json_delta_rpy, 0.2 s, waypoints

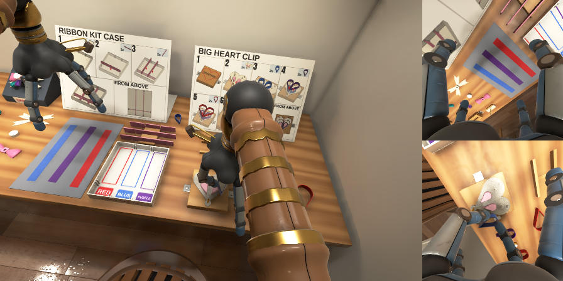R 365 -167 83, 8 3 -100, 45 -89 1, 23, tips 0 -21 179, 134 0 167, 0 21 179, -135 0 167. L 479 341 159, 0 0 -100, 0 -100 0, 195, tips 0 110 179, 110 0 179, 0 -110 179, -110 0 179. Camera 67 -150 569, 67 7 -74, 19 -98 8

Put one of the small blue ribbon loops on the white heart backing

{"right": {"position": {"x": 4.9, "y": 38.3, "z": -3.2}, "rotation": {"roll": 0.6, "pitch": 0.4, "yaw": 15.5}, "grip": 0.04, "thumb": {"thumb_x": 0.0, "thumb_y": 3.1, "thumb_z": -1.0}, "index": {"index_x": 0.2, "index_y": 0.0, "index_z": -0.7}, "middle": {"middle_x": 0.0, "middle_y": -4.7, "middle_z": -2.7}, "ring": {"ring_x": 0.4, "ring_y": 0.0, "ring_z": 0.3}}, "left": {"position": {"x": -0.1, "y": 0.0, "z": 0.1}, "rotation": {"roll": 0.0, "pitch": -0.1, "yaw": 0.0}}}
